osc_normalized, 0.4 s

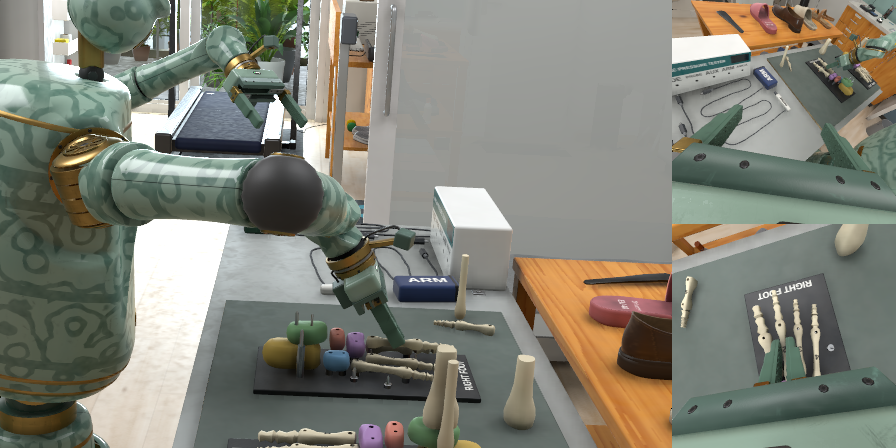R 502 -285 70, 50 -15 -85, -29 -96 0, 7. L 462 284 278, 37 -73 -57, -85 -51 9, 110. Base. Camera -12 -1537 635, 30 91 -28, 95 -30 6

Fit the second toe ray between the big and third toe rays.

[0.002, -0.002, -0.118, 0.000, 0.000, 0.000, 0.90, 0.000, 0.000, 0.000, 0.000, 0.000, 0.000, -1.00, 0.000, 0.000, 0.000]
